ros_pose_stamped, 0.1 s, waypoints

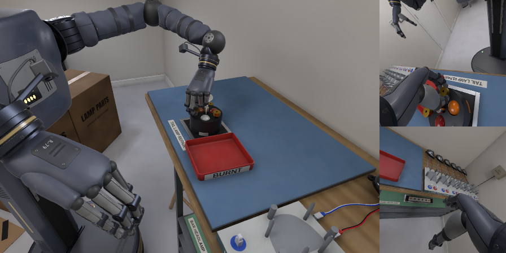R 430 -262 208, 0 0 -100, 100 0 0, 96, tips 15 -12 123, 21 106 124, 4 106 125, -13 107 122, -28 104 102. L 503 197 105, 0 1 -100, 27 96 1, 16, tips 14 -30 124, 25 -61 126, 6 -61 125, -9 -40 58, -21 -40 52. Base. Camera 595 -430 497, -14 79 -59, 98 18 1
right_pose: {position: {x: 0.4303, y: -0.2620, z: 0.2076}, orientation: {x: -0.707, y: -0.707, z: 0.000, w: 0.000}}
right_gripper: {position: 0.0960}
right_thumb: {thumb_x: 0.0150, thumb_y: -0.0120, thumb_z: 0.1231}
right_index: {index_x: 0.0211, index_y: 0.1057, index_z: 0.1242}
right_middle: {middle_x: 0.0040, middle_y: 0.1063, middle_z: 0.1253}
right_ring: {ring_x: -0.0125, ring_y: 0.1067, ring_z: 0.1216}
right_little: {little_x: -0.0281, little_y: 0.1044, little_z: 0.1022}
left_pose: {position: {x: 0.5031, y: 0.1968, z: 0.1045}, orientation: {x: 0.136, y: 0.991, z: 0.004, w: 0.001}}
left_gripper: {position: 0.0160}
left_thumb: {thumb_x: 0.0139, thumb_y: -0.0304, thumb_z: 0.1239}
left_index: {index_x: 0.0246, index_y: -0.0613, index_z: 0.1257}
left_middle: {middle_x: 0.0059, middle_y: -0.0614, middle_z: 0.1248}
left_ring: {ring_x: -0.0095, ring_y: -0.0401, ring_z: 0.0580}
left_little: {little_x: -0.0213, little_y: -0.0404, little_z: 0.0525}
base: {forward: 0.0000, left: 0.0000, turn_left: 0.000}

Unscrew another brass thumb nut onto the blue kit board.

right_pose: {position: {x: 0.4304, y: -0.2616, z: 0.2078}, orientation: {x: -0.707, y: -0.707, z: 0.000, w: 0.000}}
left_pose: {position: {x: 0.5027, y: 0.1986, z: 0.1042}, orientation: {x: -0.168, y: 0.986, z: 0.002, w: -0.002}}
left_gripper: {position: 0.0013}
left_thumb: {thumb_x: 0.0170, thumb_y: -0.0461, thumb_z: 0.1190}
left_index: {index_x: 0.0225, index_y: -0.0504, index_z: 0.1218}
left_middle: {middle_x: 0.0055, middle_y: -0.0553, middle_z: 0.1223}
left_ring: {ring_x: -0.0104, ring_y: -0.0415, ring_z: 0.0565}
left_little: {little_x: -0.0211, little_y: -0.0406, little_z: 0.0518}
base: {forward: 0.0000, left: 0.0000, turn_left: 0.001}
